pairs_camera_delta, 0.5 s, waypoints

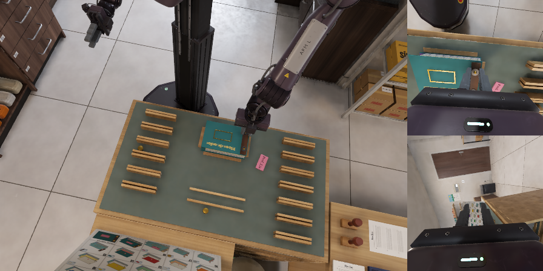R -425 -352 1037, -29 92 -27, 4 29 96, 26. L 159 -15 1021, -6 40 91, 98 20 -3, 17. Base. Camera 988, 6 -40 -91

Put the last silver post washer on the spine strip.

R: position x=+0 y=-1 z=+0 rotation rx=+0.0 ry=+0.1 rz=+0.0 | L: position x=+0 y=+2 z=+4 grip=+12 | base forward=+0 left=+0 turn_left=+0.0
